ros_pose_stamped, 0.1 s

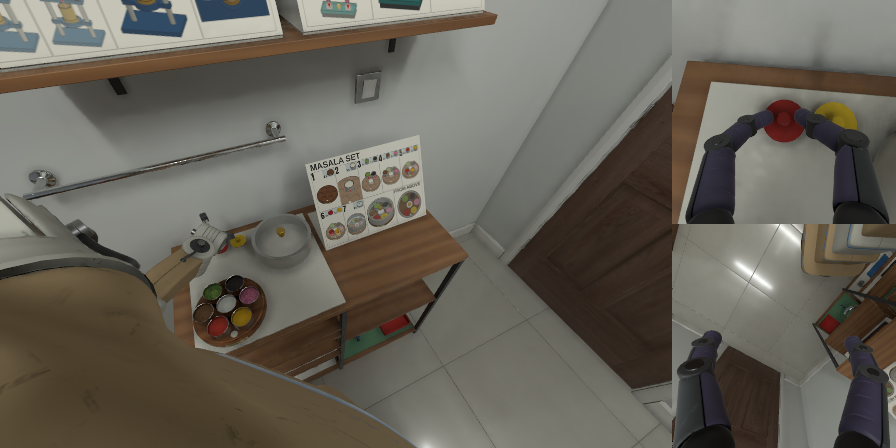R 302 -398 467, 0 0 -100, 0 100 0, 126, tips 0 -74 146, 0 74 147. L 305 668 45, 27 57 -78, 90 -43 0, 21, tips 0 19 146, 0 -19 146. Base. Head 33 49. Camera 78 43 758, 55 36 -76, 55 -84 0
right_pose: {position: {x: 0.3022, y: -0.3978, z: 0.4674}, orientation: {x: 0.000, y: -1.000, z: 0.000, w: 0.001}}
right_gripper: {position: 0.1261}
right_thumb: {thumb_x: 0.0000, thumb_y: -0.0744, thumb_z: 0.1461}
right_index: {index_x: 0.0000, index_y: 0.0736, index_z: 0.1467}
left_pose: {position: {x: 0.3052, y: 0.6682, z: 0.0449}, orientation: {x: -0.796, y: -0.504, z: -0.282, w: 0.179}}
left_gripper: {position: 0.0214}
left_thumb: {thumb_x: 0.0000, thumb_y: 0.0192, thumb_z: 0.1460}
left_index: {index_x: 0.0000, index_y: -0.0187, index_z: 0.1462}
base: {forward: 0.0000, left: 0.0000, turn_left: 0.000}
head: {pan: 0.581, tilt: 0.857}

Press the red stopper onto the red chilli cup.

right_pose: {position: {x: 0.3022, y: -0.3976, z: 0.4674}, orientation: {x: 0.000, y: -1.000, z: 0.000, w: 0.000}}
left_pose: {position: {x: 0.3054, y: 0.6679, z: 0.0323}, orientation: {x: -0.796, y: -0.504, z: -0.282, w: 0.179}}
left_gripper: {position: 0.0217}
left_thumb: {thumb_x: 0.0000, thumb_y: 0.0194, thumb_z: 0.1461}
left_index: {index_x: 0.0000, index_y: -0.0191, index_z: 0.1463}
head: {pan: 0.579, tilt: 0.857}
